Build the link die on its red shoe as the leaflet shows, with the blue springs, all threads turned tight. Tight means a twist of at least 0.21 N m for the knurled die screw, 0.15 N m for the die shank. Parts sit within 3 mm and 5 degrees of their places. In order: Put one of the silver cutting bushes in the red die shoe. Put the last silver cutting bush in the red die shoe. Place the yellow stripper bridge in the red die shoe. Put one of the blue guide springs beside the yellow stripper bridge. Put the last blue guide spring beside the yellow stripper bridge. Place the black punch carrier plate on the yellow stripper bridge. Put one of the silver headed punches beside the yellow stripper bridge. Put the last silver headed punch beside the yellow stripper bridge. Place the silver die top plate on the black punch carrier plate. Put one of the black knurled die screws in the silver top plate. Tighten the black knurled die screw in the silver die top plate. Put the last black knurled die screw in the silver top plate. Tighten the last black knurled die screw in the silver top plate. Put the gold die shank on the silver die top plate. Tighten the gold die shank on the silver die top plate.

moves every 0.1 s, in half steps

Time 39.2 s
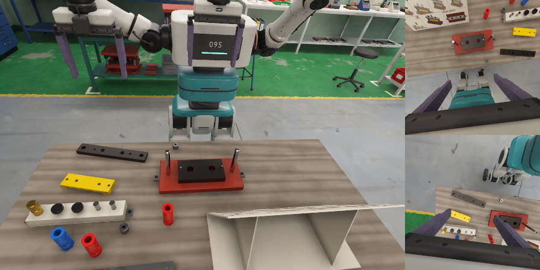C541 R428577398500600500599500510128e389529459 L512569417500600500401500489128e584514433

hold
B500500502
B501500507
B501500514
B502500522
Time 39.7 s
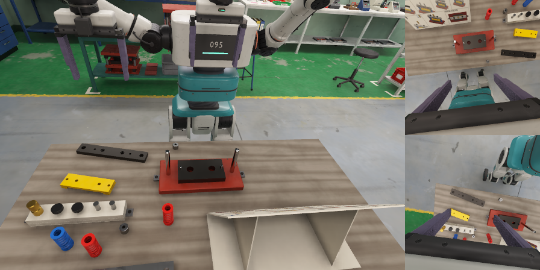C541 R431577395500600500599500513128e390529456 L514569416500600500401500486128e586514434

R501500499 B502500529
B503500535
B504500542
B504500548
R501500499 L503500500 B505500554
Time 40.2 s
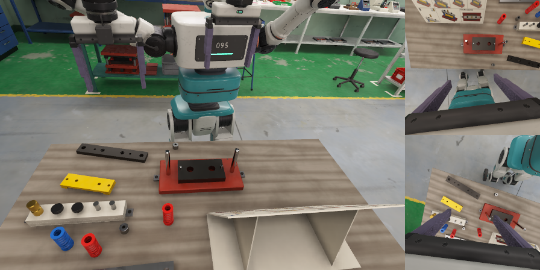C541 R448577382500600500596500529128e397529437 L526569415500600500404500471128e594514443

B505501559
B506501564
R503500500 B506500568
B506500572
B506500576
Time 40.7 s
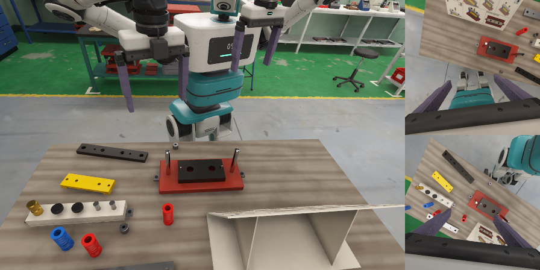C541 R479577366500600500585500552128e415529407 L546569419500600500415500448128e604514462

B507501578
B507501580
B507501582
B507500584
B507500584
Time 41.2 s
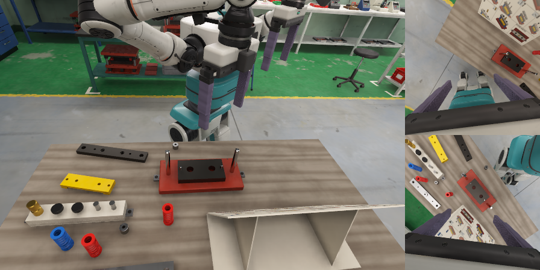C541 R521577358500600500565500576128e447529378 L569569429500600500435500424128e610514488

B507501583
B507501582
L501500501 B507500580
B507500578
B507501576
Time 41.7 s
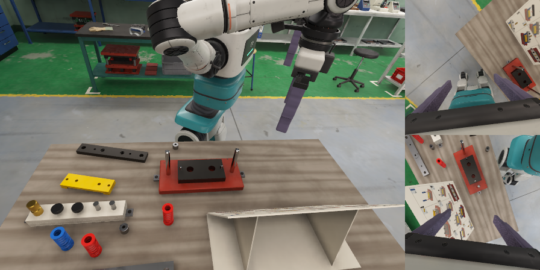C541 R563577363500600500539500592128e487528359 L587569445500600500461500408128e608514514

B506501572
B505500568
B505500564
B505500559
B505500554
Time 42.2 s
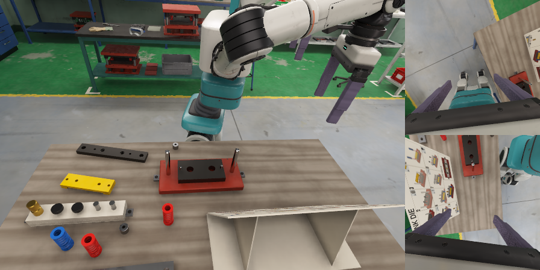C541 R591577375500600500517500598128e522529354 L596569461500600500483500401128e600514535

R500500500 L500500500 B504500548
L499500499 B504500541
B503500535
R499500499 B503500529
B502500522
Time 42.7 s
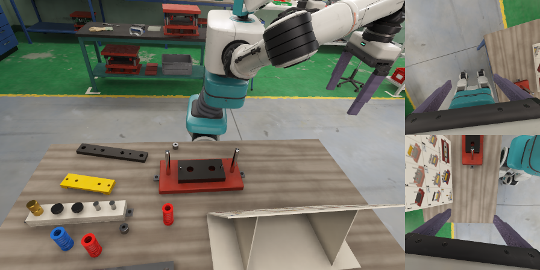C541 R609577387500600500501500600128e543529355 L601569472500600500499500400128e594514545

B501500514
R499500499 L499500499 B500500507
B498500501
R499500499 B492500498
B484500497
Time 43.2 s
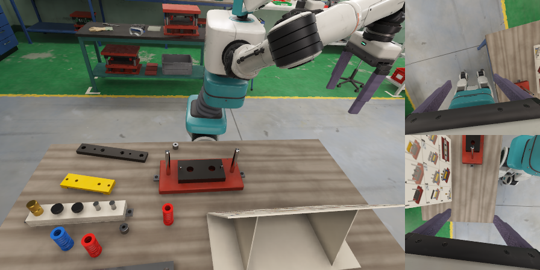C541 R609577388500600500500500600128e545529355 L599569473500600500500500400128e591514547

L497498500 B475500496
B468501495
B461501493
B454500492
B448500491
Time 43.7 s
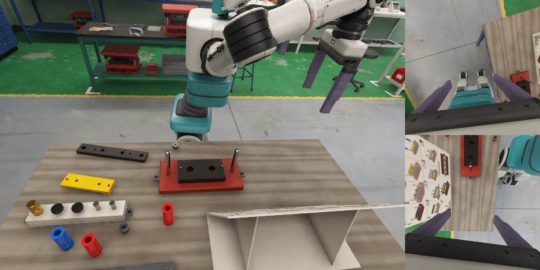C541 R586577386500600500502500600128e523529355 L578569472500600500498500400128e574514546

B443500490
B438501489
B435501488
B432501488
B431501488
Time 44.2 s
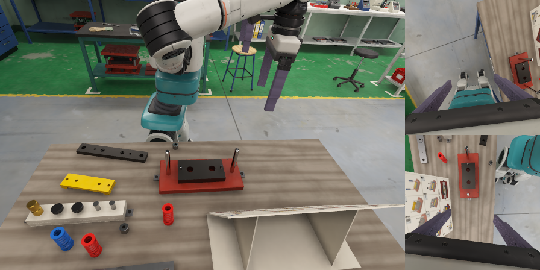C541 R546577384500600500507500600128e484529356 L542569470500600500493500400128e542514544

B430501488
B430501487
L500500500 B431500488
B434500488
B437501489
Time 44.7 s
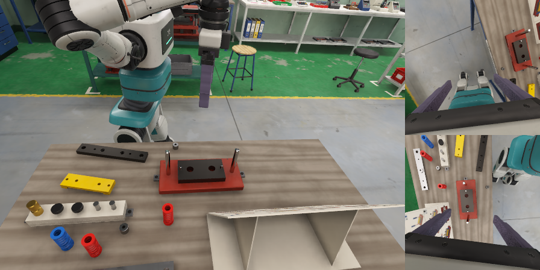C541 R504576384500600500511500599128e440529359 L503569469500600500489500401128e507514544

B440501489
B445501490
B451500491
B457500493
B464500494
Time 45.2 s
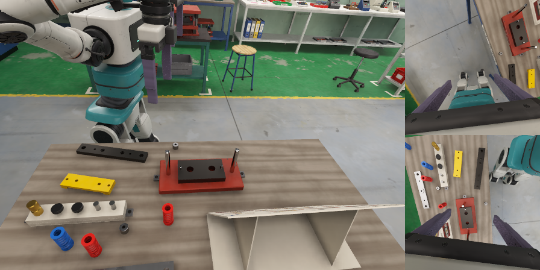C541 R473577385500600500515500599128e407529362 L476569471500600500485500401128e480514545

B471500495
B479500496
B487500498
hold
hold
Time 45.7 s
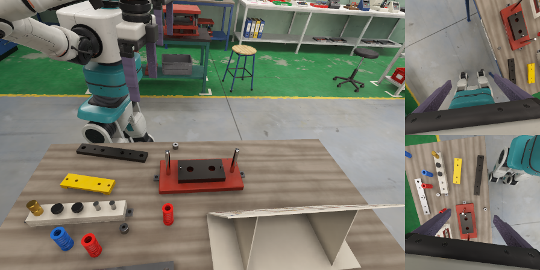C541 R464576386500600500516500599128e395529364 L467569471500600500485500401128e471514545

hold
hold
hold
B500500499
B503500494
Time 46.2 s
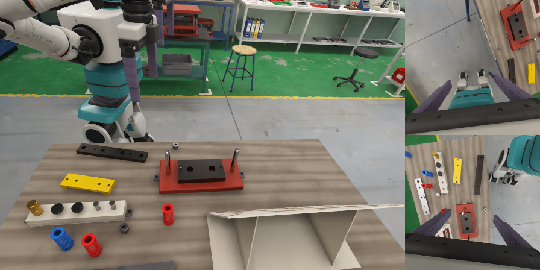C541 R464576386500600500516500599128e395529364 L468569471500600500484500401128e471514545

B509500483
B515500469
R500502497 B520499457
B525499448
L500500497 B530498439
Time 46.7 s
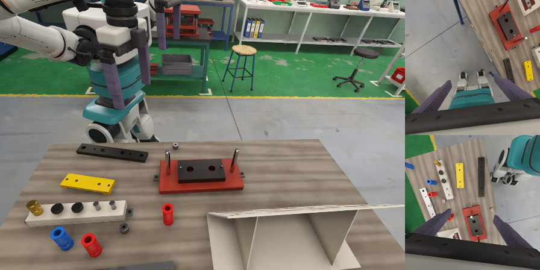C541 R457577374500600500530500595128e387529363 L474569458500600500470500405128e486514533

B533498432
B535498427
R499500499 L499500499 B536498425
B536497424
B535497426
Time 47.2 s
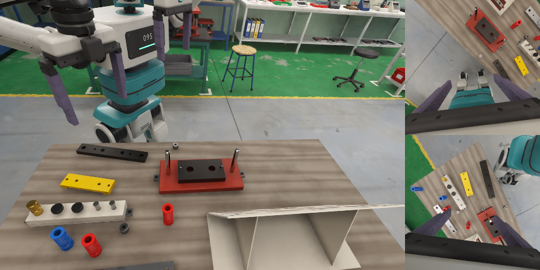C541 R441576355500600500556500583128e370529364 L480569431500600500444500417128e512514501

B533497430
B530498436
B527499444
B522499454
R501500501 B517499465
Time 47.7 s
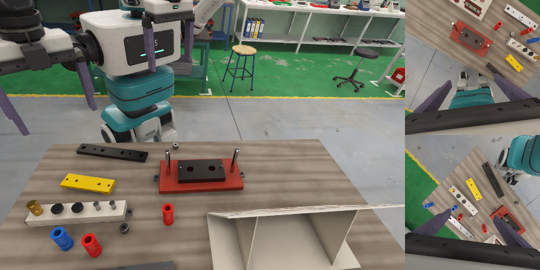C541 R425577344500600500572500569128e357530368 L479569410500600500428500431128e526514469

B511500477
L500500503 B505500489
R503498503
R501498501
L500500500
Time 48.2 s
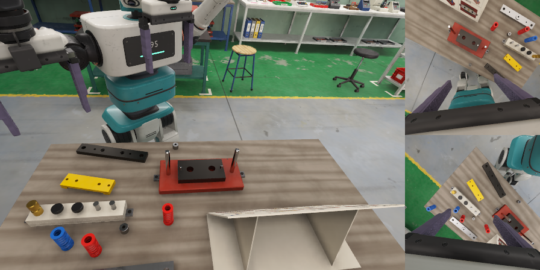C541 R422576344500600500574500567128e355529370 L479569408500600500426500433128e528514463

hold
hold
hold
R489512502500510500460 L514506509500496500460
R476528503500520500460 L531512520500492500460
R460552506500534500460 L555522534500486500460
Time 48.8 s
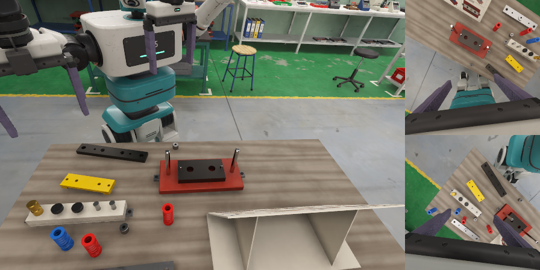C541 R420579344500600500579500561128e352532370 L482570410500600500428500431124e531515466

R450568507500544500500e450576501 L571530547500480500460
R454568509500540500460e457574503 L565530546500480500460
R461558508501532501472 L554526540501484499476
R463552506501530501500 L549524537501486499500e531512547
R473540503500522503500e497602479 L537518526501490499500e522510537
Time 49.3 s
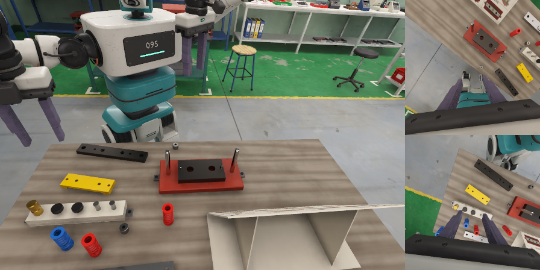C541 R408596346501600500595499530061e342558367 L499578421500600499440499420060e544520481

R487522501500512503500e499536496 L522510515501494499500e511506522
R489512502500508503500e489498512 L513506512e506504510
R487514503501506501500e486498515 L509506510500498500500e506504510
R489514502500506500500e488496513 L509506508500496500500e506504510
R493514501500506500500e488488516 L509506508e506504510
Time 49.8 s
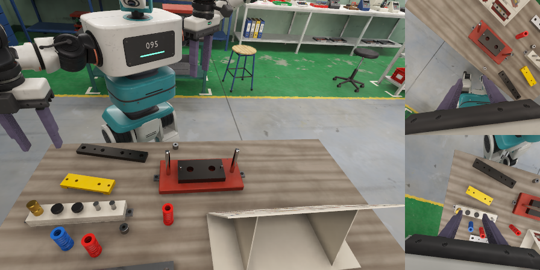C541 R405601346500600500598500522061e340562369 L503580424500600499444500417060e547521485

R494512502500506500500 L511506509500496500500e506504510
R491512502500506500500 L511506509e506504510
R491512502500506500500 L511506509500496500500e506506510
R493512501500506500500 L511506509e505504512
R493512501500506500500 L512506508500498500500
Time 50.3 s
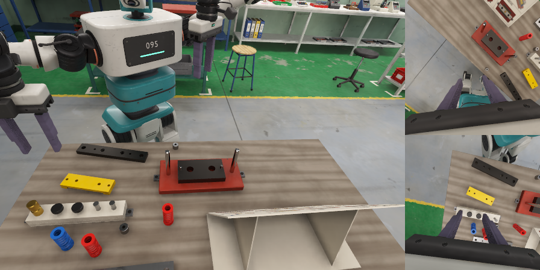C541 R403604346500600500599500516061e337558374 L506582427500600500446500416060e549522488

R493512501500508500500 L511504509500496500500
R491512502500508500500 L511506509
R493512501500506500500 L509506508500498500500
R483526502500514500500 L522512518500492500500
R466554504500530500500 L548528543501484499500
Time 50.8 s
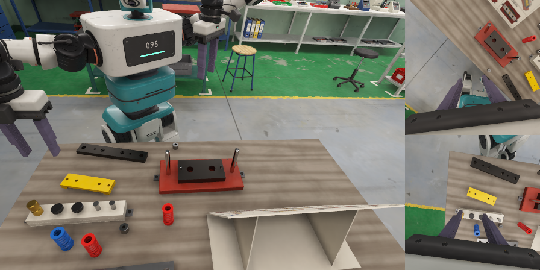C541 R401609347500600500600500507061e334554379 L509584430500600499450499413060e551525493

R457564509500536500500 L566540562500480500500e529542578
R467550508500530500500 L571544568500478500500e526546592
R486530499500518500490 L569544569500476500500e518552593
R510518491500508500500 L567546569503476500500e514558592
R538516482500504500500 L564546572503478500500
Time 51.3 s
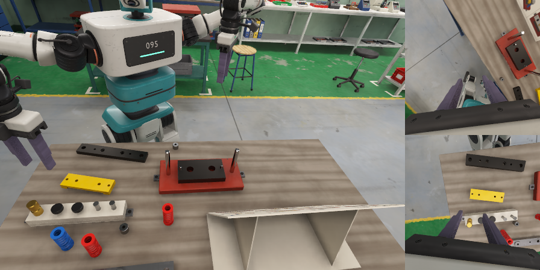C541 R395621347500600500599500485061e331549387 L528596448499600499469499405060e557539517

R565518471499504501500 L562546573501478499500
R583522464 L561546575501478499500
R589524459500504500500 L561544575501478499500
R589524459 L559544579501476499500
R590524460499504499500 L556544581501476499500
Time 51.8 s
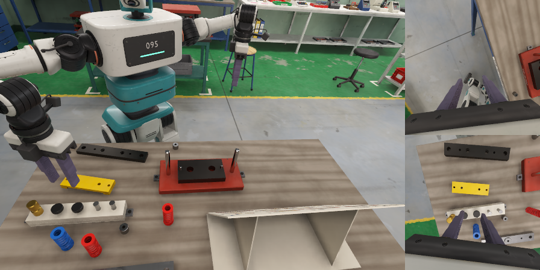C541 R416627337500600501598500481051e347571362 L544608469499600499490499400060e553559542

R592524462497504500500 L555542583501478499500
R592526462499504501500e595560450 L553540581501478499500
R590530460e590536460 L545536572501480499500
R587536460497502500500e583524470 L532526554501486499500e466544531
R580546464499504499500 L521514532503492497500
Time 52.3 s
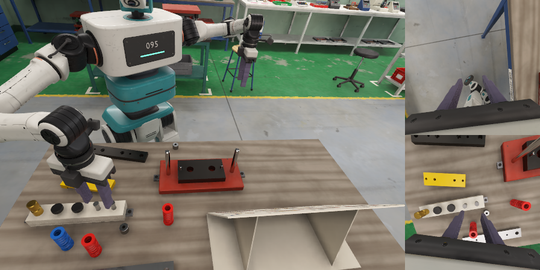C541 R441635327499600501597501478051e373587349 L557619489499600499509499400060e540577558

R571556466 L511504512
R554558474
R529550485496500498500 L500498500500500500500
R510536494
R500520497
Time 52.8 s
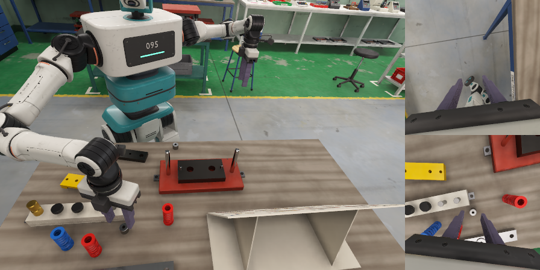C541 R453648322499600500597501476051e384593348 L558619490500600500510500401060e539578558

R499510499
hold
hold
R500500500
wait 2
R501514501
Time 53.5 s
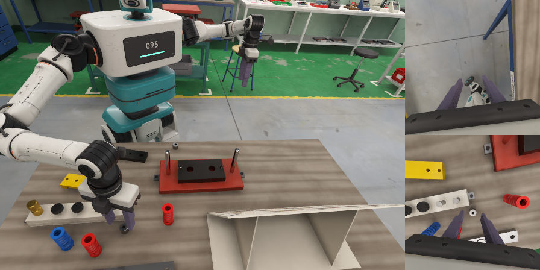C541 R453649321500600500597500476051e383593348 L558619490500600500510500401060e539578558

R503528500
R503534500
R500532500
R500520500
hold
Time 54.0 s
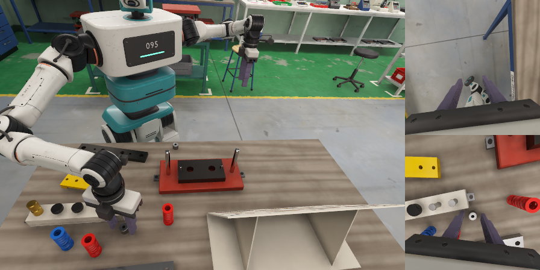C541 R453657321500600500597500476051e383596349 L558619490500600500510500401060e539578558

hold
R500500500500502500464
R500500500
hold
hold
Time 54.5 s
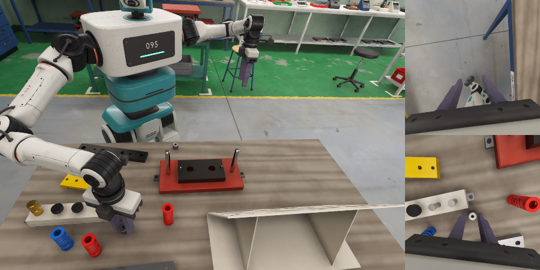C541 R453657321500600500597500475025e383596349 L558619490500600500510500401060e539578558

hold
hold
R500498500
R500482500
R500462500
R501440501
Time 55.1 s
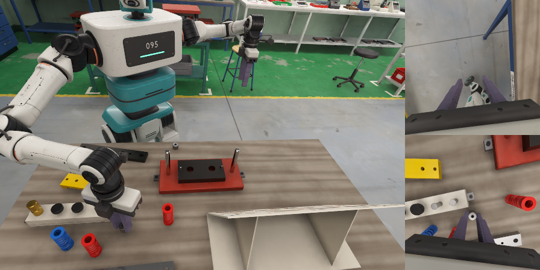C541 R453653321500600500597500476024e383594348 L558619490500600500510500401060e539578558

R505428506500502500500
R520430522500516500500
R538440543501530501500e528466486
R555450559501540501500e536456484
R564456569501546499500e543456486
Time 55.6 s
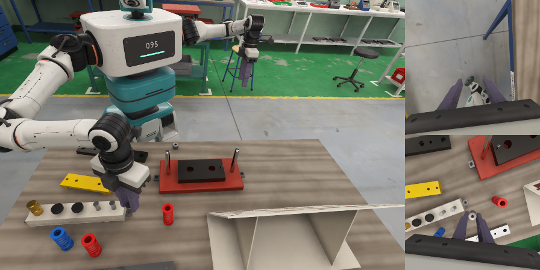C541 R459637328500600499592500461024e390586345 L558619490500600500510500401060e539578558

R565466576501550499500e550454487
R566472578500552500500e557462492
R569478578501554499500e564470497
R569482578501554499500e571474501
R569488578501554499500e572482506
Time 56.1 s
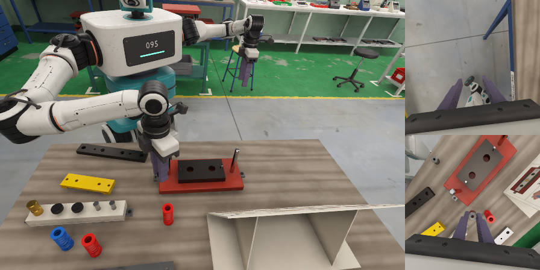C541 R479628351500600500559500419024e406577343 L558619490500600500510500401060e539577558

R570496579501554499500e573478510 L500500500
R569508578500554500500e576484516
R565520573500552500500
R552538558501540499500
R534552539500526497500
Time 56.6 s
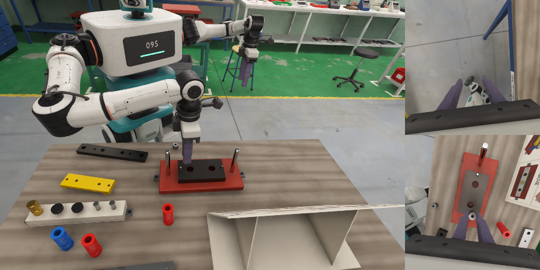C541 R496631370499600500519500402024e426575348 L558619490500600500510500401060e539577558

R517552519499514499500
R505544506
R500530500
R499516499
hold
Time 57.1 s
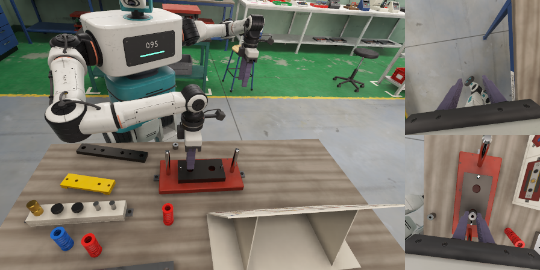C541 R499642373500600500510500401024e428580349 L558619490500600500510500401060e539578558

hold
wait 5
R500502500
R501506499
R503510500
R501512501
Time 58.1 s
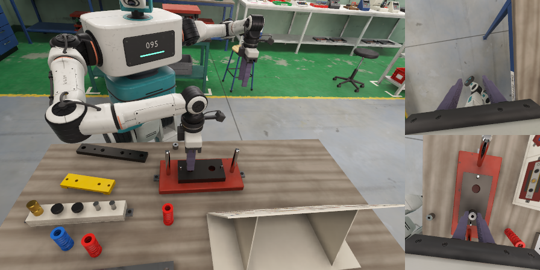C541 R499643373500600500511500401024e428581349 L558619490500600500510500401060e539578558

R500512500
R500510500
R500510500
R500512500
R500512500
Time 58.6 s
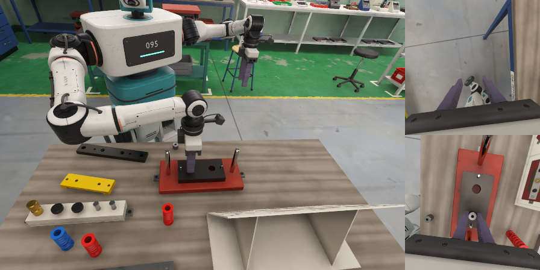C541 R499647373500600500511500401024e428582350 L558619490500600500510500401060e539578558

R500508500
R500504500
hold
hold
R500500500500500500514
hold
